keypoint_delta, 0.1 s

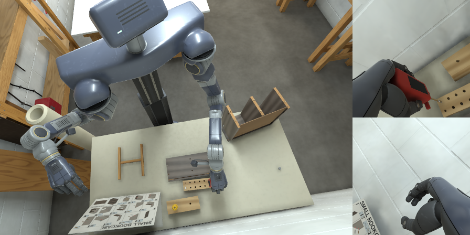R -411 697 36, 23 86 -46, 62 -50 -61, 30, tips 15 24 124, 23 69 125, 6 69 126, -10 40 66, -21 39 59. L 111 1024 67, 0 100 0, -16 0 99, 35, tips 17 -22 124, 24 -72 126, 5 -72 126, -12 -63 122, -28 -65 110. Base. Camera 2031, -7 91 40, 100 8 0

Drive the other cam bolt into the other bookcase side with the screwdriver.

R500500500497502503503498498t500500500m500500500r500500500l500500499 L499506499504499485500499514t506452477i496534486m500522491r500500500l500500500 B500500500
